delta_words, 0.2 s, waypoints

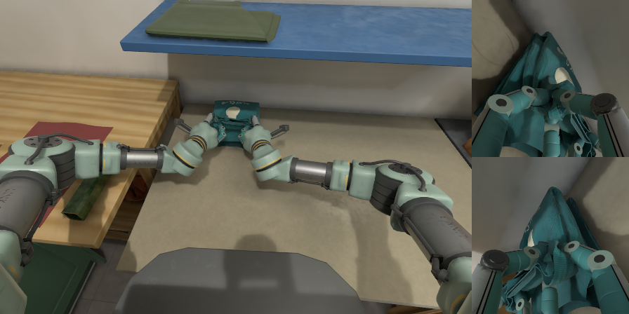R 53 512 589, -14 27 95, -2 96 -28, 6, tips 0 -12 145, 10 4 145, -9 4 145. L -70 511 598, 28 27 92, 2 -96 28, 4, tips 0 10 144, 8 -5 144, -10 -4 145. Base. Head 3 49. Camera 591, 0 75 66, 100 0 0

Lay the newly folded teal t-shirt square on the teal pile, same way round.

R down 1 close 6t500504498i491497495m508496496 L down 1 away 1 tipaway 0 close 4t500488493i485510489m519509488 B500500500
